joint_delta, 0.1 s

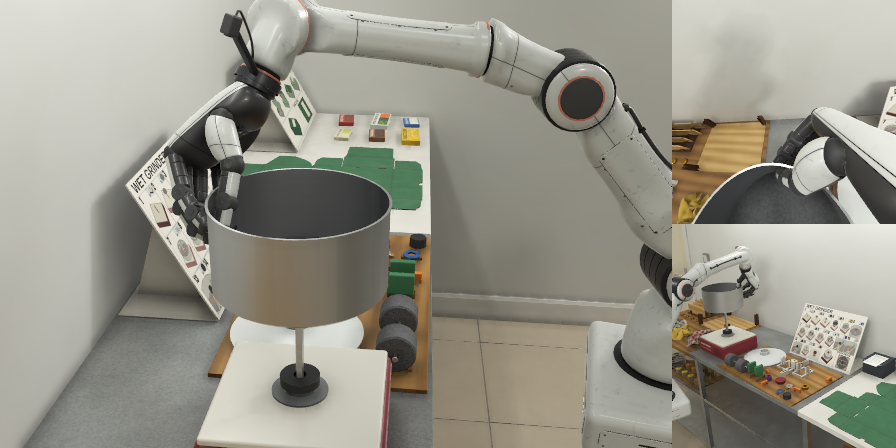R joints -18 32 51 0 84 11, 697 369 1124, -33 62 -71, 91 1 -41, 0, tips 14 53 175, 30 67 175, 5 80 181, -20 83 176, -40 74 155. Torso joints 398. Base. Camera 266 1207 1541, 27 -87 -41, -95 -30 1

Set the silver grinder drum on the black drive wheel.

R503520481486541496500t511534486i499491496m501484493r503485494l501497499 B500500500
